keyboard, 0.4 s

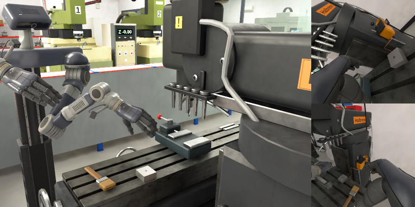R -352 213 823, 49 78 39, 75 -15 -64, 96, tips 15 -12 123, 21 106 124, 4 106 125, -13 107 122, -28 104 102. L -57 403 977, 43 87 22, -74 20 65, 96, tips 15 12 123, 21 -106 124, 4 -106 125, -13 -107 122, -28 -104 102. Camera 1633, 0 27 96, 100 0 0

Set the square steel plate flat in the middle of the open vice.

L> d11 f37 s57 i12 e9 l3
